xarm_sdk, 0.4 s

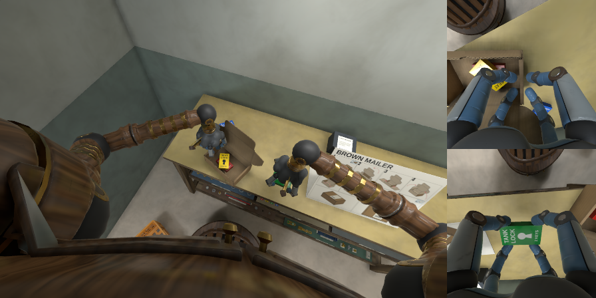R 433 -185 126, 3 -1 -100, 86 51 2, 68, tips 0 -44 178, 44 -3 177, -3 43 177, -45 3 177. L 554 177 82, 5 -2 -100, -21 98 -3, 33, tips 0 27 176, 26 0 175, 0 -25 176, -25 0 176. Base. Camera 100 14 917, 48 11 -87, 22 -98 0
right.set_servo_cartesian([432.7, -185.2, 126.1, 178.6, 1.3, 121.0])
right.set_gripper_position(294)
right.move_thumb(0.0, -44.2, 177.6)
right.move_index(43.9, -2.5, 177.2)
right.move_middle(-3.1, 43.1, 177.3)
right.move_ring(-45.4, 2.8, 177.5)
left.set_servo_cartesian([553.6, 176.5, 82.4, -178.1, 2.3, -168.0])
left.set_gripper_position(144)
left.move_thumb(0.0, 27.5, 176.5)
left.move_index(26.4, 0.1, 175.5)
left.move_middle(-0.2, -25.3, 175.8)
left.move_ring(-25.2, -0.1, 175.6)
base.move(0.0, 0.0, 0.0)

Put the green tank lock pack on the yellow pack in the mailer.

right.set_servo_cartesian([432.7, -185.3, 126.2, 178.7, 1.3, 121.0])
right.set_gripper_position(228)
right.move_thumb(-1.0, -32.2, 173.6)
right.move_index(27.8, 11.4, 171.1)
right.move_middle(11.7, 28.1, 171.4)
right.move_ring(-27.5, -11.3, 170.5)
left.set_servo_cartesian([553.1, 176.9, 63.2, -178.0, 2.4, -168.0])
left.set_gripper_position(195)
left.move_thumb(0.0, 32.2, 178.9)
left.move_index(32.6, 0.2, 178.4)
left.move_middle(-0.2, -32.4, 178.6)
left.move_ring(-31.9, -0.1, 178.5)
base.move(-0.1, 0.0, 0.0)
